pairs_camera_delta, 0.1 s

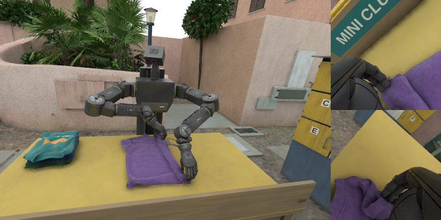R -39 180 1064, -6 94 32, 100 8 -3, 36, tips 13 15 104, 18 64 105, 4 63 105, -10 64 102, -23 65 92. L 92 307 757, -7 95 31, -32 -32 89, 35, tips 13 -15 104, 17 -63 106, 4 -63 105, -11 -64 102, -23 -65 92. Base. Camera 1329, 7 -94 -32

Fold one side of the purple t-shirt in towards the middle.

R: position x=+0 y=+0 z=+0 grip=-1 thumb thumb_x=+0 thumb_y=+0 thumb_z=+0 index index_x=+0 index_y=+1 index_z=+0 middle middle_x=+0 middle_y=+1 middle_z=+0 ring ring_x=+0 ring_y=-1 ring_z=+0 | L: position x=+0 y=+3 z=+1 grip=-1 thumb thumb_x=+0 thumb_y=+0 thumb_z=+0 index index_x=+0 index_y=+0 index_z=+0 middle middle_x=+0 middle_y=+0 middle_z=+0 ring ring_x=+0 ring_y=+0 ring_z=+0 little little_x=+0 little_y=+0 little_z=+0 | base forward=+0 left=+0 turn_left=+0.0
